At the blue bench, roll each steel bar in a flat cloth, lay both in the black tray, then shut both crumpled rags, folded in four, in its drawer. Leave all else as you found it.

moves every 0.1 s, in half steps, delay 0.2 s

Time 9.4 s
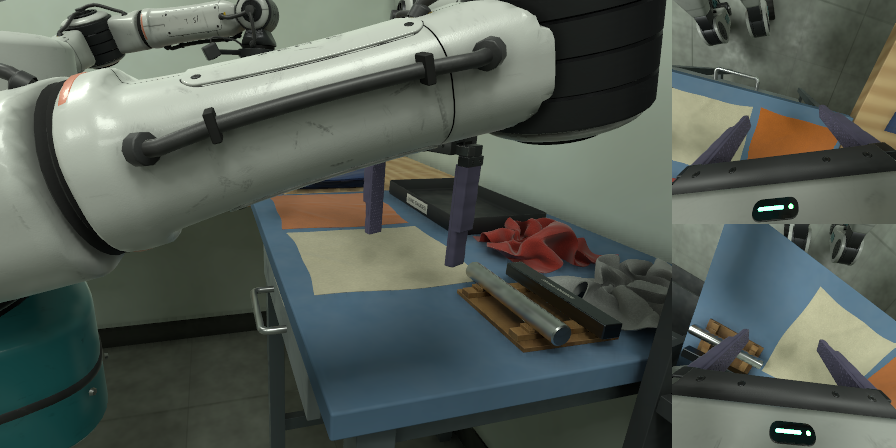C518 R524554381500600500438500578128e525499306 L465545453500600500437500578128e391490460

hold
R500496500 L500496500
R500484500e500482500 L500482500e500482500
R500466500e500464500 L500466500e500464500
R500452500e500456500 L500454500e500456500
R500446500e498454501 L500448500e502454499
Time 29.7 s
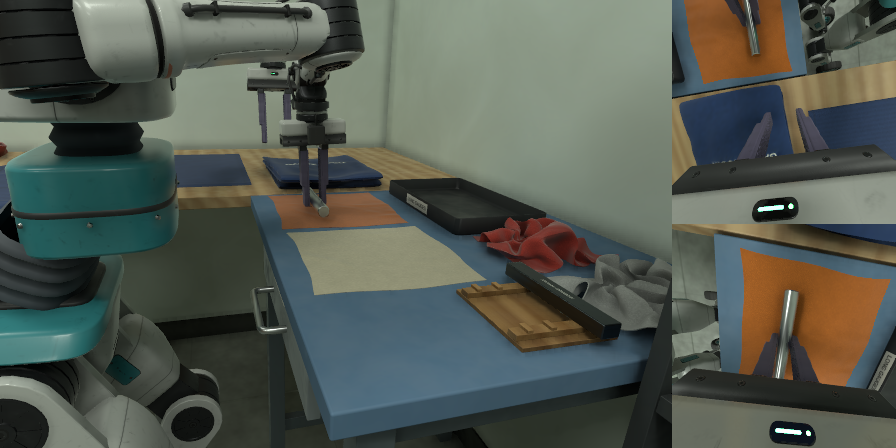C518 R489568475504600502597495525023e495489400 L462542528505598480403500475045e385492543

hold
R502498499
R502500499499500498500
R500500500
R498500501
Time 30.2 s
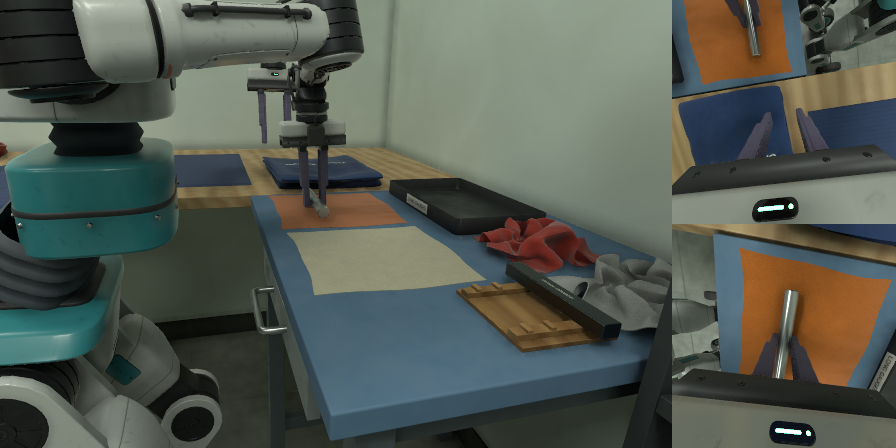C518 R489568475505600501597495525023e495490400 L462542528505598480403500475045e385492543

R500502500
hold
hold
hold
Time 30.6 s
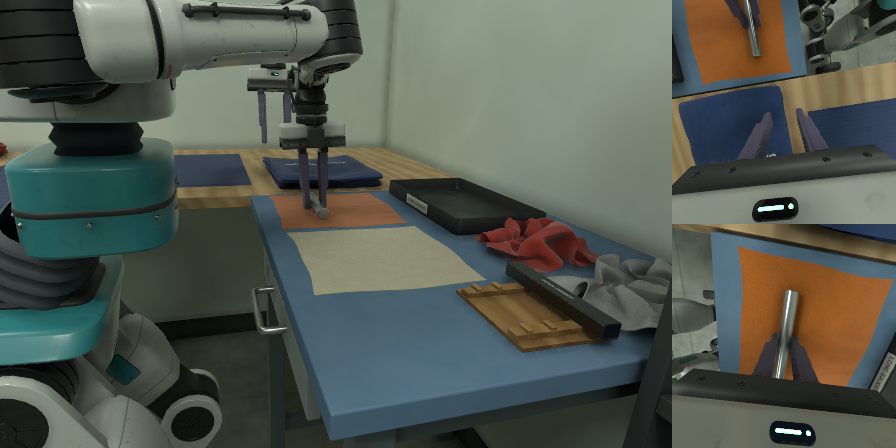C518 R489569475505600501597495525023e495490400 L462542528505598480403500475045e385492543

R500498500
R500500500
hold
hold
hold
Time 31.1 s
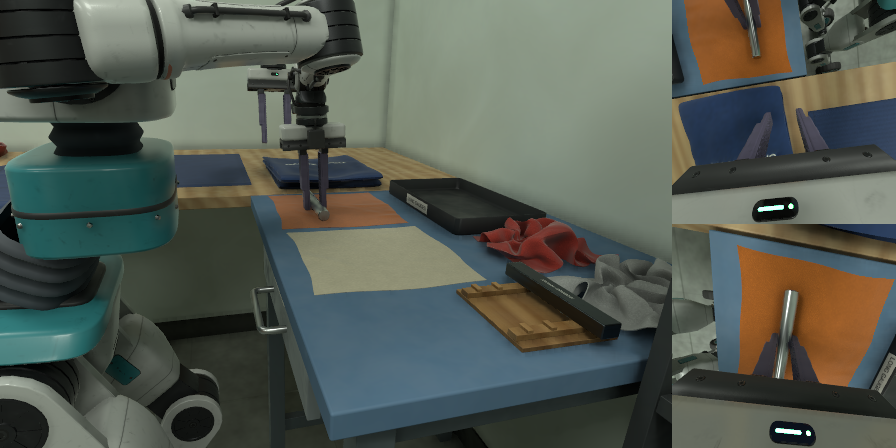C518 R489570475505600501597495525023e495490400 L462542528505598480403500475045e385492543

L501500497
R499502498500500500510 L501500497500500500497
R499502498500500500505 L501500497
R499502498500500500513 L501502497
R500500500 L501502497
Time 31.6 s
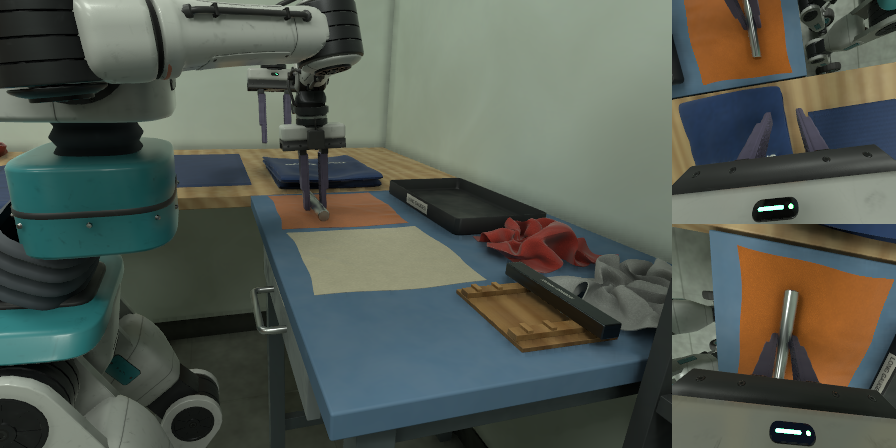C518 R489570475505600502597495525029e495490400 L462543527505598480403500475045e385492543

R500494500 L501504494
R500486500 L503504491
R499478498501500502500 L504508488500500500497
R501470497502500503500 L503510483
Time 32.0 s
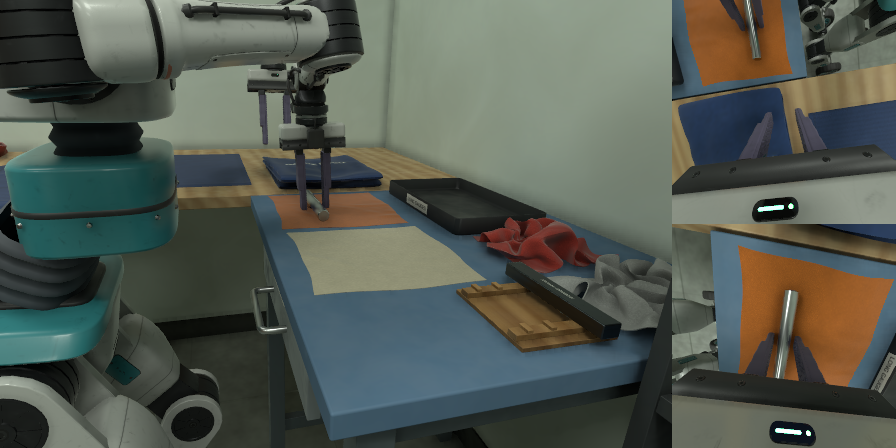C518 R489568475505600502597495525036e495490400 L463543526505598480403500475042e386492543

R501468494502500503500 L504512478
R499472496502500503500 L505514475
R499482491505500504500 L506516469
R496492483507500503500 L509518460
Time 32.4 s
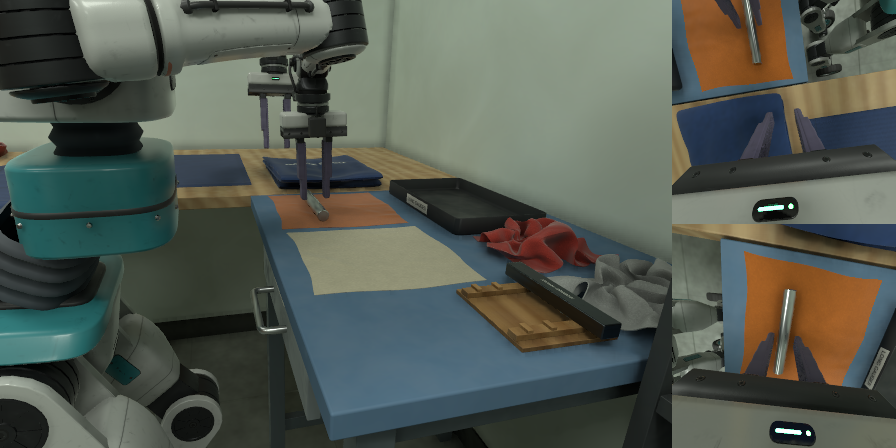C518 R489562474503600503597496525036e497487397 L463546521505598480403499475039e387492543

R488496472508500504500 L513520448500500500497
R483498461509500506500 L515524437e527482501
R480500453512500507500 L518526430
R478500452512500507500 L518526427
